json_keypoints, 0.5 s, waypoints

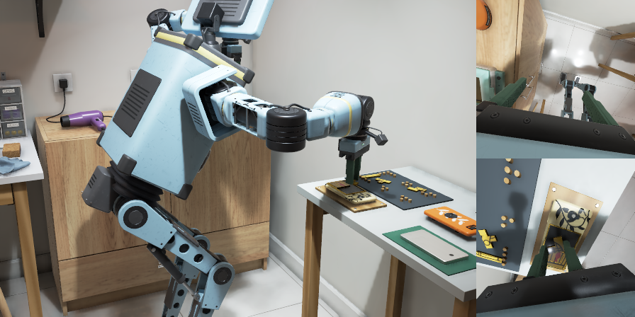R 379 -480 58, 0 0 -100, -86 -50 0, 31. L 354 310 243, 0 0 -100, 0 -100 0, 110. Base. Camera -549 -1665 590, 41 86 -31, 90 -43 0
{"right": {"points": [379.1, -480.0, 178.1, 401.1, -466.9, 58.2, 357.4, -492.3, 58.1]}, "left": {"points": [353.7, 309.8, 362.9, 353.8, 244.9, 242.9, 353.6, 374.9, 242.9]}, "base": [0.0, 0.0, 0.000]}

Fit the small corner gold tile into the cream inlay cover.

{"right": {"points": [354.0, -477.7, 172.1, 376.5, -476.7, 52.1, 331.7, -476.4, 52.1]}, "left": {"points": [353.5, 309.8, 362.9, 353.6, 244.9, 242.8, 353.5, 374.9, 243.0]}, "base": [0.1, 0.0, 0.000]}
